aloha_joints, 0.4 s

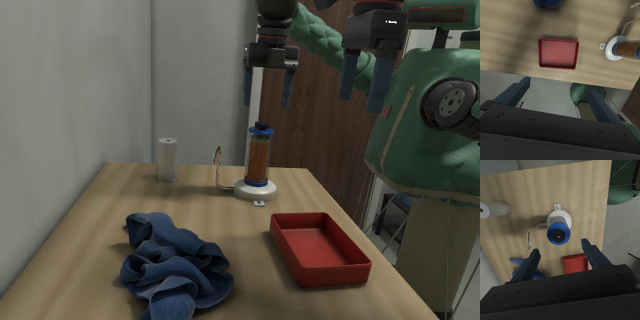R joints 118 -4 -98 84 -61 84 -16, 629 336 232, 0 0 -100, -98 -20 0, 80. L joints 17 108 2 118 114 -98 28, 516 563 281, 0 0 -100, 0 -100 0, 110. Torso joints 466. Base. Camera 728 1070 339, -7 -94 -32, -100 4 8
[0.293, 1.885, 0.042, 2.067, 1.998, -1.715, 0.487, 1.00, 2.059, -0.077, -1.706, 1.470, -1.073, 1.460, -0.287, 0.73, 0.466, 0.000, 0.000, 0.000]

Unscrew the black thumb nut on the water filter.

[0.292, 1.885, 0.042, 2.066, 1.998, -1.715, 0.487, 1.00, 2.066, -0.069, -1.756, 1.500, -1.065, 1.406, -0.029, 0.44, 0.466, 0.000, 0.000, 0.000]
